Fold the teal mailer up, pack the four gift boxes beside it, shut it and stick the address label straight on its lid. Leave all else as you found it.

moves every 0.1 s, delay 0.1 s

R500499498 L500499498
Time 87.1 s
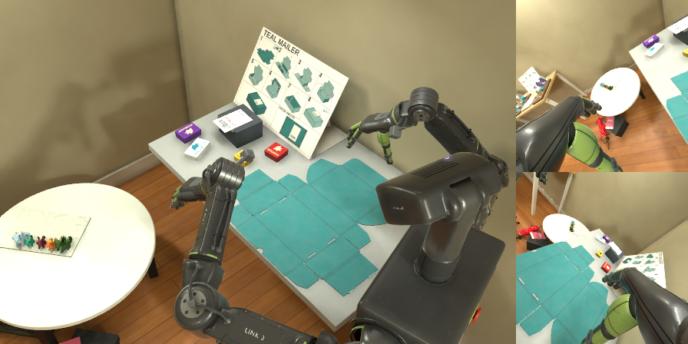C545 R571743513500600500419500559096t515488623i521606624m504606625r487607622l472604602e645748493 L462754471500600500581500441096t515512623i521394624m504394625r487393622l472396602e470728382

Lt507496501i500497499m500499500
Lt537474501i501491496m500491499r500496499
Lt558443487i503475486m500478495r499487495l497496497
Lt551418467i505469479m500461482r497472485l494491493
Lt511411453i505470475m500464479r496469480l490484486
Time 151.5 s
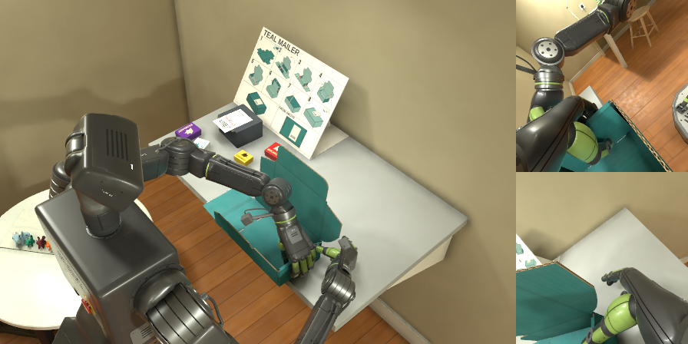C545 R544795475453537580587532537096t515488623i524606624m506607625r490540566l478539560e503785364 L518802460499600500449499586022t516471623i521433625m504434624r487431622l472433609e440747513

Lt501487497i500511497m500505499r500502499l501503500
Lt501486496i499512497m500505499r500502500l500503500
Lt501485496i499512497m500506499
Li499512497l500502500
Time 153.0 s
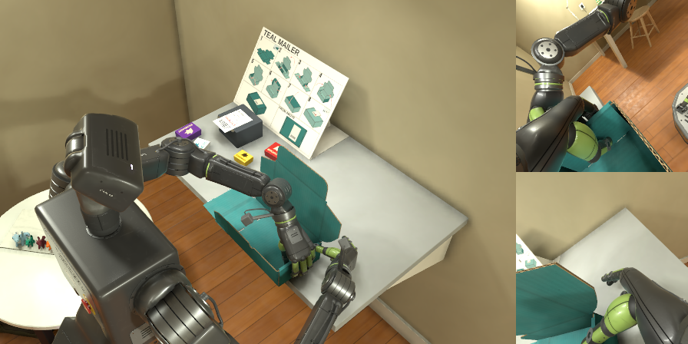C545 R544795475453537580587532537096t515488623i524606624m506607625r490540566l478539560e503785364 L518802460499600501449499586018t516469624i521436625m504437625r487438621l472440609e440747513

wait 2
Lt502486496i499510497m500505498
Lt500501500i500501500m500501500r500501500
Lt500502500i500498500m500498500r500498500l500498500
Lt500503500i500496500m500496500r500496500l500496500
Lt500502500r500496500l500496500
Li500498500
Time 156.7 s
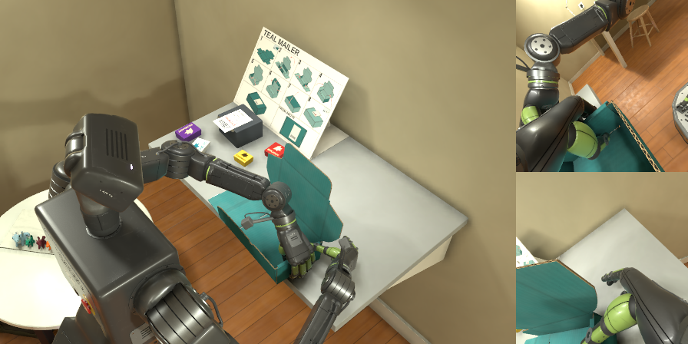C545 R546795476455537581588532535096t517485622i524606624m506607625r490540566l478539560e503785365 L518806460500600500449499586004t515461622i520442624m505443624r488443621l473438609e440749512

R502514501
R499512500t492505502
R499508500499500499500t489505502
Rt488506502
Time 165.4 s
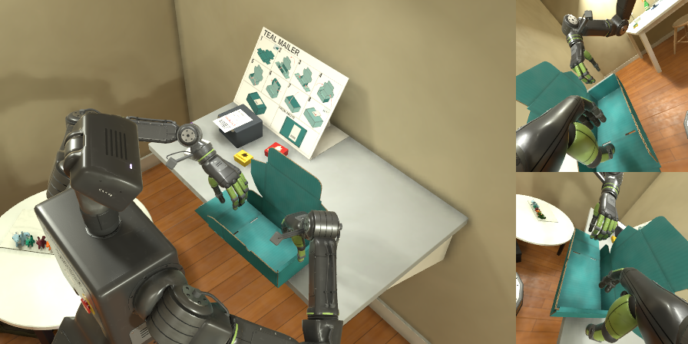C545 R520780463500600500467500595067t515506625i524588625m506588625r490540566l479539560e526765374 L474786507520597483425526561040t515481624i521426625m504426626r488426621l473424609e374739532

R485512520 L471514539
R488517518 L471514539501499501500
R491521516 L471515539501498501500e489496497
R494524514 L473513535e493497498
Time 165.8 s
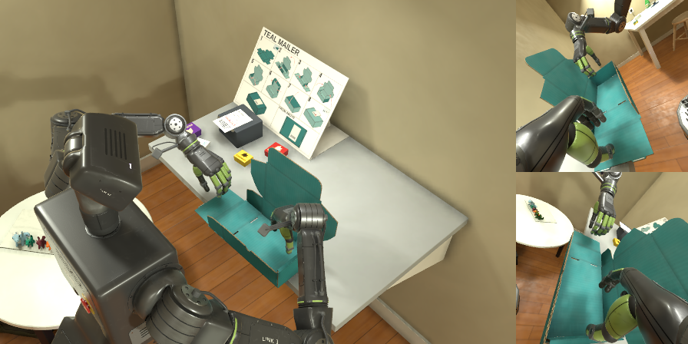C545 R513786473500600500467500595067t515506625i524588625m506588625r490540566l479539560e523768382 L461793526520597484424526560040t515481624i521426625m504426626r488426621l473424609e365738530

R497530508 L483507522e497499499
R500535503
R501532499
R500524499
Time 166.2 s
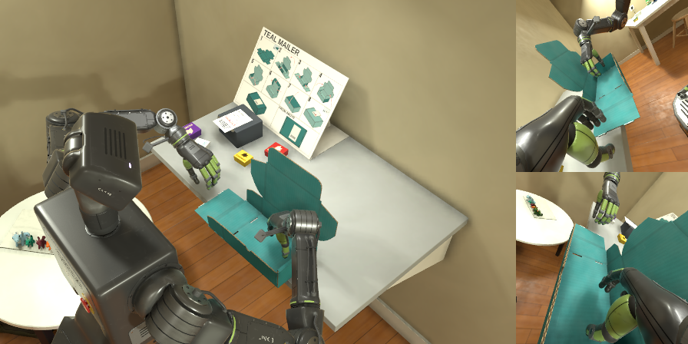C545 R512799478500600500467500594067t515506625i524588625m506588625r490540566l479539560e519772383 L454797536520597484423526559040t515481624i521426625m504426626r488426621l473424609e363737529

R500518499500501500500
R500513499 L499499499
R500507499
hold
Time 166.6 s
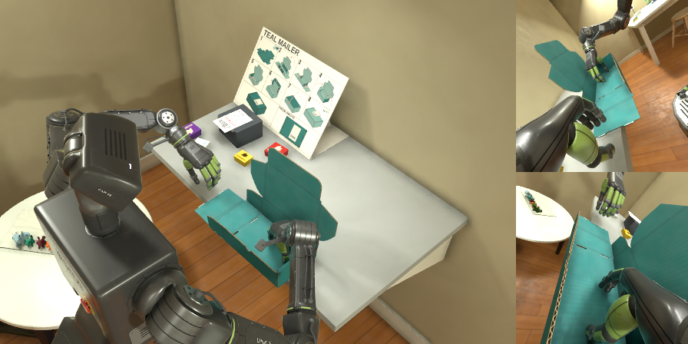C545 R512807478500600500468500595068t515505624i524588625m506587625r490540566l479539560e516775383 L454797536520597484423526559040t515481624i521426625m504426626r488426621l473424609e363737529

R500507497
Rt500502500m500501501
hold
Rt500503500m500502501
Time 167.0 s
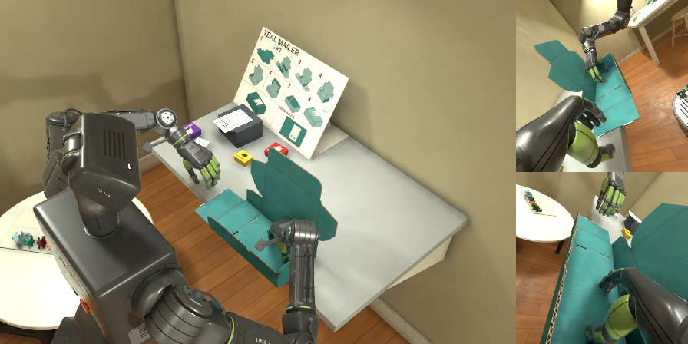C545 R512807478501600500468500595068t515504624i524588625m506587625r490540566l479539560e516774383 L454797536520597484423525559040t515481624i521426625m504426626r488426621l473424609e363737529

L501499498
L502499498
Rm500502501
Rt499504501
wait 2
Rm500502501 Lt513488501i500487500m499507501r499506502l499511500
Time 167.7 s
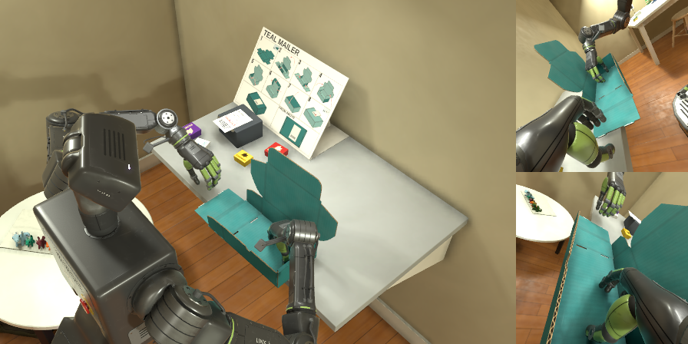C545 R512807478501600500468500595067t515505625i524588625m506587625r490540566l479539560e516775383 L454797535520597484423525559040t515481624i521426625m504426626r488426621l473424609e363737529

Rm500503501 Lt513482499i500488501m500512496r499512497l499512500
Rt499504500 Lt512472491i500487500m500512496r499512497l500512499
Lt507471488i502487499m501512495r500512496l502511498
Lt504472484i502487498m501511494r501511495l503510497
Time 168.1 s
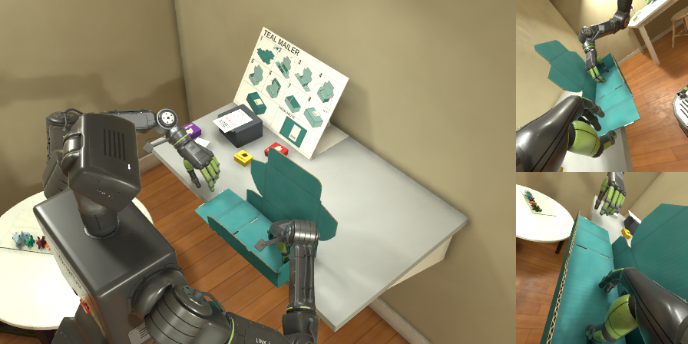C545 R512807478501600500468500595067t515505625i524588625m506587625r490540566l479539560e516775383 L454797535520597484423525559018t528458620i521412626m504438622r487437619l472436609e363737529

Lt502475481i502487498m501511494r501511495l503510497
Rt499505500 Lt501479481i501487497m500511493r502511494l503509496
Lt500483484i501487496m500510493r502510494l503509496
Lt500487488i501487495m500509492r502510493l504509495
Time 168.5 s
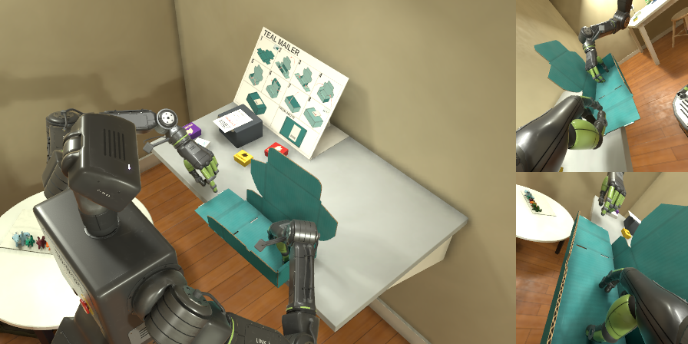C545 R512807478501600500468500595067t515505624i524588625m506587625r490540566l479539560e516775383 L454797535520597484423525559000t532428599i523395623m505452615r488451613l476449605e363737529

Lt500491493i501488495m500509492r501509493l504508495
Rm500503501 Lt500495498i501488494m500508492r500509492l503508494
Lt499499499i501488493m500508491r500508492l502508494
L502500502501500500500t503500497i501489493m500507491r501508492
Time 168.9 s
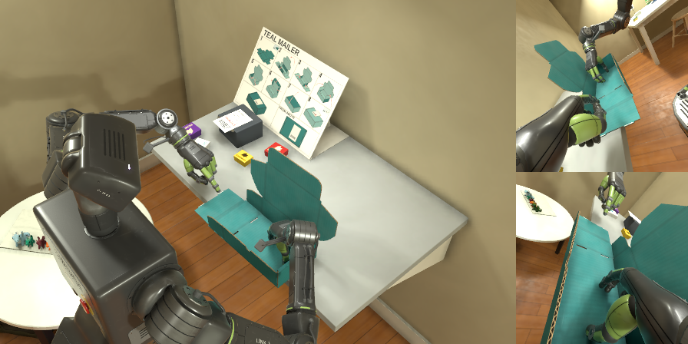C545 R512807478501600500468500595067t515506624i524588625m506588625r490540566l479539560e516775383 L454797535520597484423525559000t532417591i524378615m505464603r490464602l475460598e363737529

R500508498 L510506513505500499500t503500496i501489492m500507490r501507491l506506494
Rt499505500 L519512525508500498500t503501497i501490492m500506490r502506491l508505493
R500509498 L523514531510500498500t498501500i501492493m500505491r501506491l507505492
R500510498 L525515531510500499500t496500501i501492493m501503493r501505491l505505492
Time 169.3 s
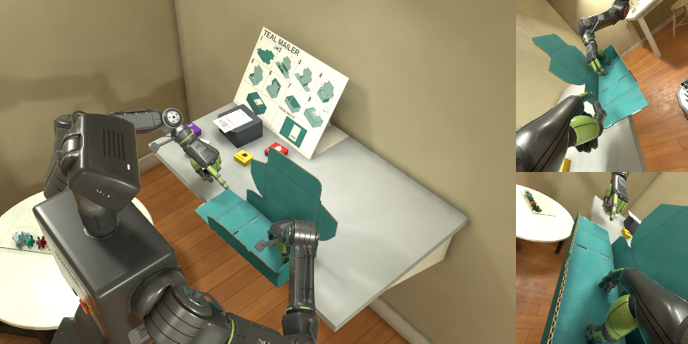C545 R512807478501600500468500595067t515505624i524588625m506588625r490540566l479539560e516775383 L459801543522597492424522561000t535417587i526366607m505472592r491472593l481468591e368740530

Rt499506500 L528514528507500499500t497500500i501493492m501501494r500504491l505503494
L531513521504499499500i501494494r500503493l505502494
L532509500i501496496m500499497r500501494l505501495e527506501
Rm500504501 L528505479501500501500m500499496r500500495e513501500
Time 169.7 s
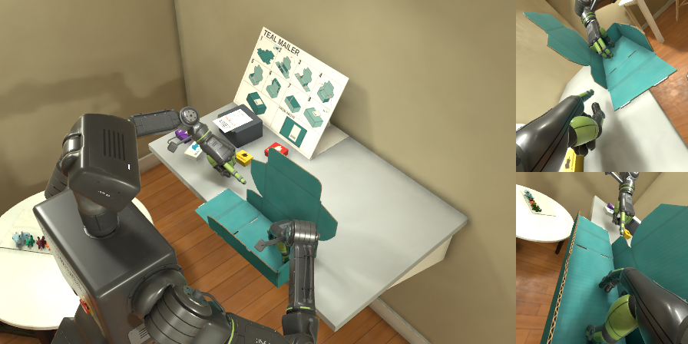C545 R512807478501600500468500595068t515505624i524588625m506587625r490540566l479539560e516775383 L472807554524597500423519562000t532417587i527358600m506473585r492476583l482472584e383746531

L512502469500500501500i500497496r500500496l504500496e496499500
Rt499507500 L496502466499500502500i500500499m500499496r500499496l504500496
L486502466498497504500i500501501m500498497r499499496
L485501464498495507500i500502502m500498497r499499497l503500496
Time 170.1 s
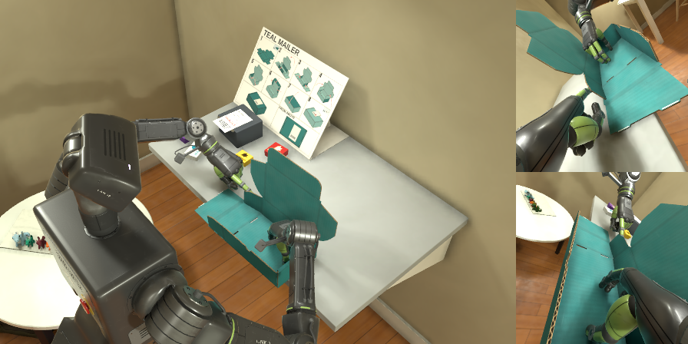C545 R512807478501600500468500595068t515505624i524588625m507587625r490540566l479539560e516774383 L475808541521598500423517561000t532417587i526356596m506472580r493476577l483473580e383746531

Rt499507501 L490500462498492509500m500498497r499499497
L497499460499489511500i503501501m500498496r499499497l502500497
Rt499508501 L505498462500487511500i505500500r499498497l502499497
R500511498m499504501 L513497466500485510500i506499499m500498496r499498497l502499497
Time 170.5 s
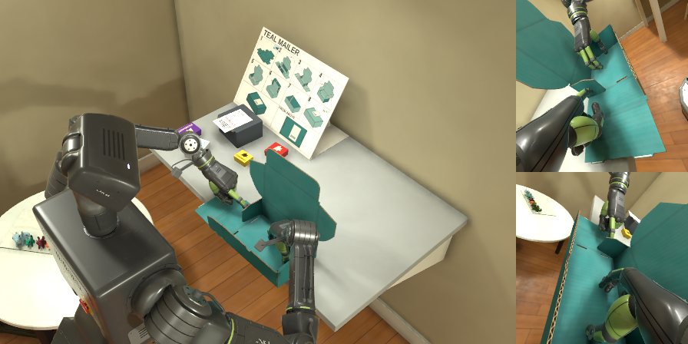C545 R512807478501600500468500595067t515505624i524588625m506587625r490540566l479539560e516774383 L471809524507600500413506549000t532417587i526358598m506469576r492474573l482473577e376742532

L519497471500484508500i505498497r500498497l502499497
L523497477501484506500i502497496m500498497r500498497l502500496
Rt499508500 L522498486501486504500i498496495m500498497r500498497l502500496
L518499494501490503500i493496496m500498497r499498497l502499496e519502501
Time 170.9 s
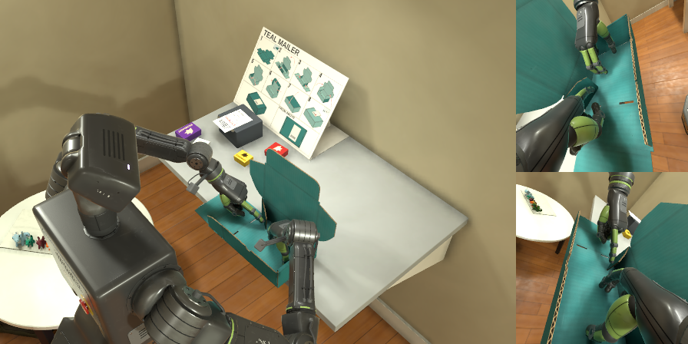C545 R512807478501600500468500595067t515506625i524588625m506587625r490540566l479539560e516774383 L478807513496600501404496528000t532417587i531356596m506467572r492472569l482473573e384742533

L512499499501494502500i491498498m500498497r499498497
L507499501i490501501m500498497r499498497l501499497
L505500503i490503503m500498497r499498497l501499497
Rm501503501 L503501504500500500500i492503503m500497497r499498497l501499497
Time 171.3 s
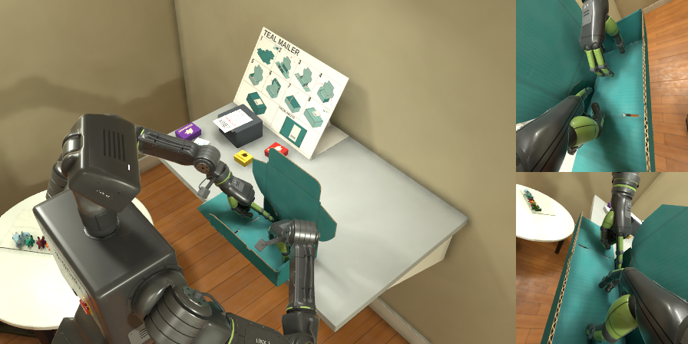C545 R513807478501600500468500595066t515507624i524588625m505589625r490540566l479539560e516774383 L482807512494600502403493521000t532417587i525355595m506464568r491469565l482472570e390743533

R499511497m502502501 L492500505499504499500i497503503r499497498l501499497
L480501507499509497500i502501501m500497498r500497498l501499497
Rt498505500 L473501513499513496500i509500499r500497498l501499497
Rm502501501 L470500520498515496500i510497496m500498499r500497498l501499497
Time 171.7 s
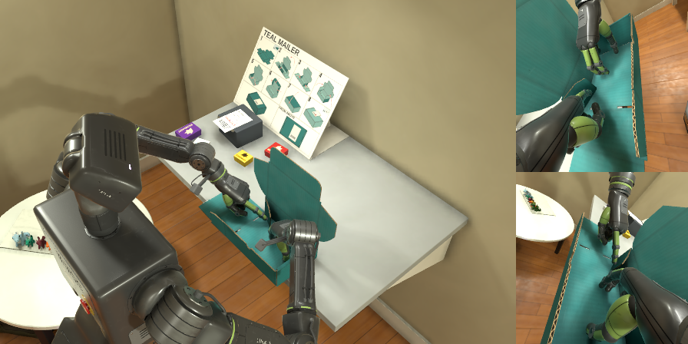C545 R513807478501600500468500595066t516508624i524588625m506590625r490540566l479539560e516774383 L477808514497600502405497531000t532417587i522358599m506461565r491466561l482471566e386742533

Rt498504500m502500501 L464497524498513495500i506498497r499497498l501499497
L457495523499508495500i500499499r499498498l500498497
L452496517499503494500i497500501
Rm502500501 L450500510497499493500l500498498
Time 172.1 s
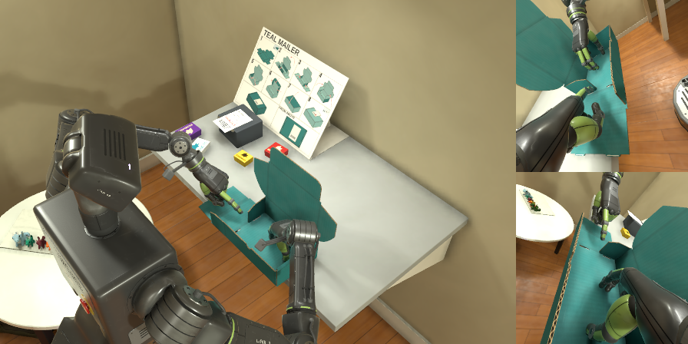C545 R513807478501600500469500595067t515507624i524588625m506589625r490540566l479539560e516774383 L461806524505600500411505546000t532417587i529356596m506460564r490462559l481469562e370737531

Rt498504500 L450504501495496493500l500498497
Rt498504501m502499501 L451505492495495493500
L456505479497496496500l500498497
Rt498504501 L468503469
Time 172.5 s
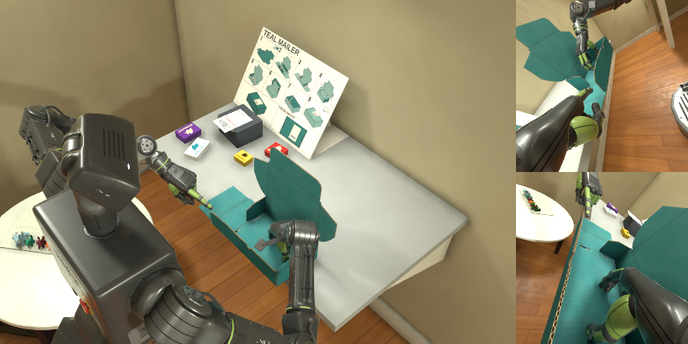C545 R513807478501600500469500595067t515507625i524588625m507588626r490540566l479539560e516775383 L437808522516599494410517539000t532417587i527356597m506460564r490462558l480467559e347725523

Rm501499501 L498503465499500500500l500498498
Rt499503500 L526503469l500498498
Rt500501500i500499500m500499500 L538501491500504502500l500498498
Rt501504500i500497500m499497499r500500499l500501499 L537497514501508503500l500498498e529522514
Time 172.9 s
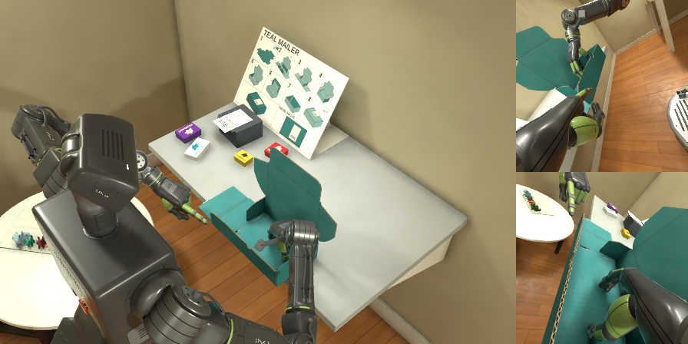C545 R512807478501600500468500595066t514507625i524588625m507589626r490540566l479539560e516774383 L440810510516598493410517540000t532417587i527356597m506460564r490462558l480465557e347726523

Rt501508500i500495500m499495499r500500497l500500497 L537496522502511504500l500498498
Rt501507500 L539495518503513505500i499500500
Rt501506500i500499500m500497500r500500497l501500497 L540495509504514506500i497499498
Rt501504500i500501500m500499500r500500497l501501497 L540494501505515506500i495498496
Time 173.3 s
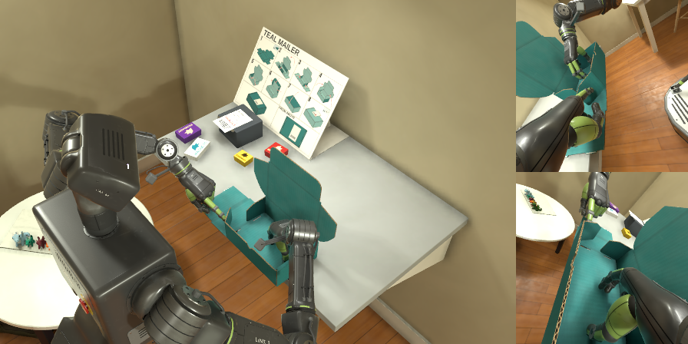C545 R512807478501600500468501595063t514507625i524585625m506586625r490540564l479539557e516774383 L456808518509599494418510556000t532417587i528357597m506460564r490462558l479463555e362736529

Rt501503500m500500501 L537494493505516506500i495497495
Rt501502500m500501500r500501499l500501499 L531494489505516505500
Ri500502500l500500501 L518496491503510503500i500499499
Rt501501500r500501501l500500502 Li504503505
